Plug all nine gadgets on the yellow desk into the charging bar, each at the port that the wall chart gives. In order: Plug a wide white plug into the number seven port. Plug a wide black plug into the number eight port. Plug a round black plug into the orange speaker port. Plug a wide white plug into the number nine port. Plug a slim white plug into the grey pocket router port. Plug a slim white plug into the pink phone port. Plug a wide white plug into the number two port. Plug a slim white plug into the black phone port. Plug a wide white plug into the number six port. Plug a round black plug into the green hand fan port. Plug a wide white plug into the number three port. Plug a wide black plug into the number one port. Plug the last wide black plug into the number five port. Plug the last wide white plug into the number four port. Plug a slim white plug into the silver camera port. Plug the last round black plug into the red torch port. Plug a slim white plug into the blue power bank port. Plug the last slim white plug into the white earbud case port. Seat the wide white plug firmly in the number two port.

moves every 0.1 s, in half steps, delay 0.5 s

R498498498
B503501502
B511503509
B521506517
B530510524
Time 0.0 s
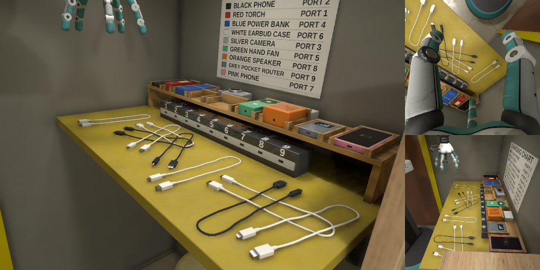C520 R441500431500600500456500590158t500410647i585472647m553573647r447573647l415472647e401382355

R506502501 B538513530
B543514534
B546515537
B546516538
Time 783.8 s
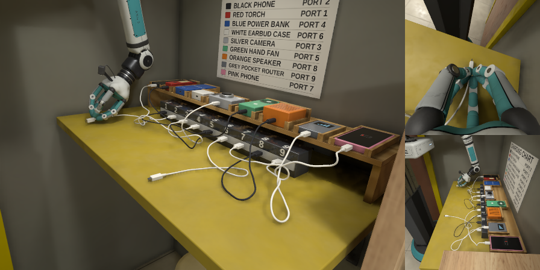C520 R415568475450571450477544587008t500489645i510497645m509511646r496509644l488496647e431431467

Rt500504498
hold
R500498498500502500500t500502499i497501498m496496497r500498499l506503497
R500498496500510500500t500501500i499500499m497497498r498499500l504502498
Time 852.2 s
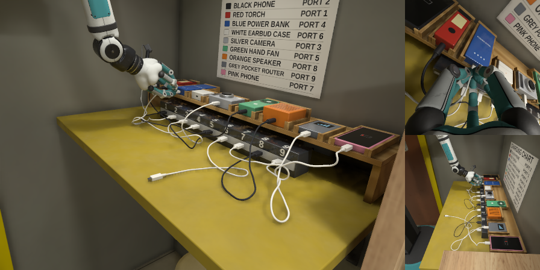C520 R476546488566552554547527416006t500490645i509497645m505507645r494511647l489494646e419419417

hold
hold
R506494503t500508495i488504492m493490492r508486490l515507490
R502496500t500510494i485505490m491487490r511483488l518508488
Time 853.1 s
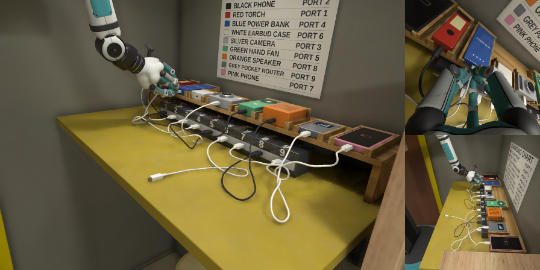C520 R477546489565553554547527416005t500490645i509497645m505507645r494511646l489494646e419419417

R491484489495500506500t500498501i503499501m502502501r497501500
R484478484491500511500t500495500i505498500m503504500r496504500l494500500
R478470481486502515500t500499500i502500500m501501500r499501500l499500500
R475460475484502516500t500496500i504499500m503504500r498503500l497498500
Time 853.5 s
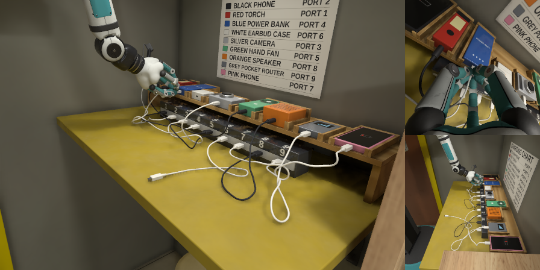C520 R477545489566552554547528416014t500485646i513496646m508511646r492513647l485494647e419419417

R469454470486502517500t500494500i506498500m504505500r498504500l496498500
R471462469491506511500
R476474465495512506500t500497500
R470474448498520502500r499501500
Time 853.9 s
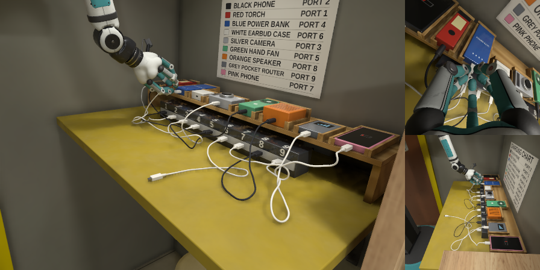C520 R474541486562560550545525414022t500481647i517494647m511515646r488516647l481495647e418410416

R460468431500526502500
R459470421500530502500
R467478418498534500500
R481490419498536500500
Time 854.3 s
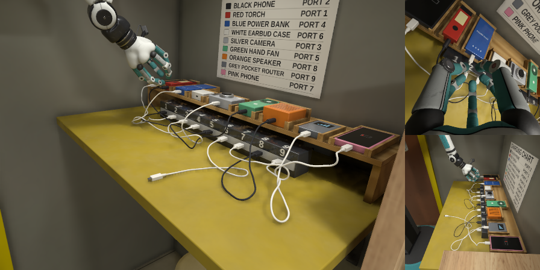C520 R468534479559569543539523411032t500476647i523493647m514519646r486519647l478493647e414398413

R489498420500536502500
R493502419500536502500
R495502417498536502500
R495502419498538502500
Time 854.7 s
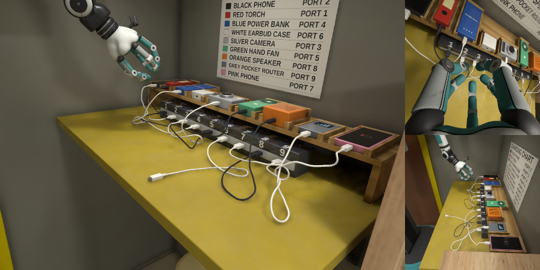C520 R460528463566570529518523404033t500476647i523492647m515520646r486519647l477493647e407389411

R495502421500538500500
R493504421500536500500
R495504419500536502500
R497502419500536502500
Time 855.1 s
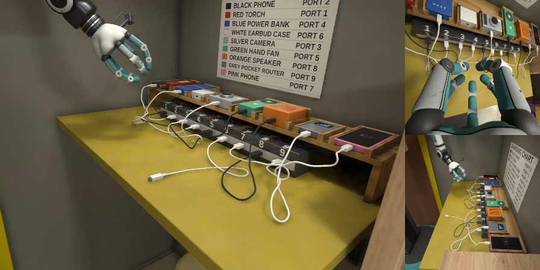C520 R458528445570571510492522403033t500476647i523492647m515520646r486519647l477493647e405386410

R497502421500536502500
R500504426500536502500
R506506430500536502500
R509506435500536502500
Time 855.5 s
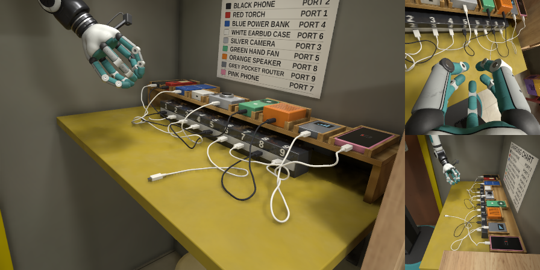C520 R457529427569571491465522409033t500476647i523492647m515520646r486519647l477493647e406385409

R513506437500536502500
R515506437500536502500
R515508437502534502500
R515508439502534502500
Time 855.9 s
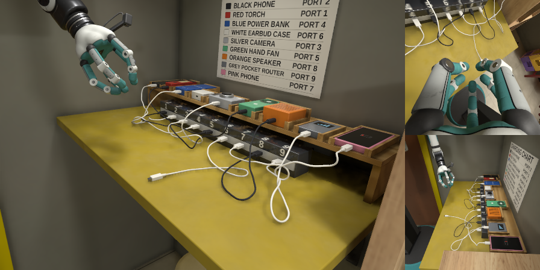C520 R457530411563573473441522422033t500476647i523492647m515520646r486519647l477493647e409385408

R513506439502536502500
R513506439502536502500
R515506437502536502500
R515506437502536502500
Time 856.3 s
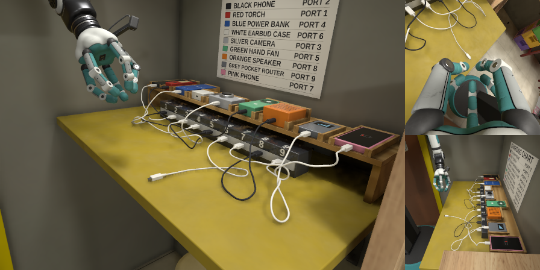C520 R459532397552574457422521441033t500476647i523492647m515520646r486519647l477493647e417386405

R513506437502534502500
R513508437502534500500
R513506441502532500500
R511504455502524500500
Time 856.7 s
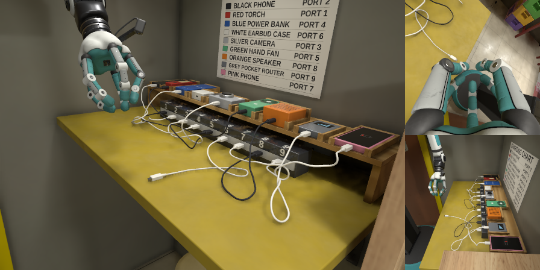C520 R462534384538575446409520465033t500476647i523492647m515520646r486519647l477493647e426387400

R507502471502516500500
R502500486500508500500
hold
hold
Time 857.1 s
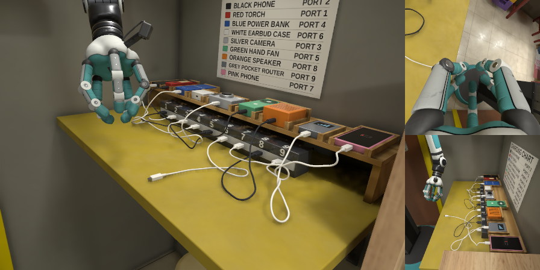C520 R465536370522576439402520490033t500476647i523492647m515520646r486519647l477493647e436388393

B502501500
R500500496 B509505500
B518511500
B527517500
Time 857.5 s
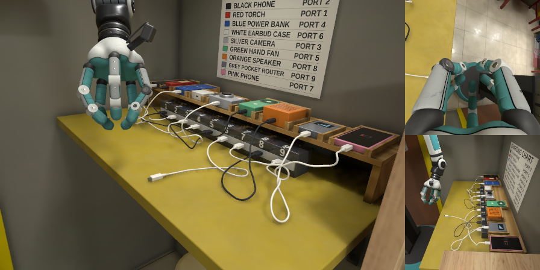C520 R466536367517577438402520497033t500476647i523492647m515520646r486519647l477493647e439389390

B535521500
B541524500
B543526500
B544527499
